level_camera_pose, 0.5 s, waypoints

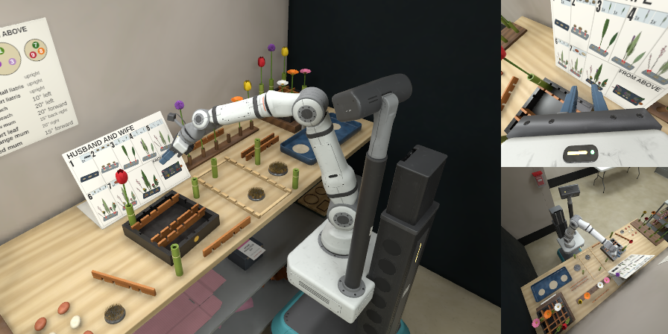R -332 829 1213, -72 69 -2, 5 8 100, 26. Base. Camera 1034, -1 58 81, 100 2 0
R417707553428569498505508600026 B500500500

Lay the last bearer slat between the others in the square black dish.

R431703587453584527567514573026
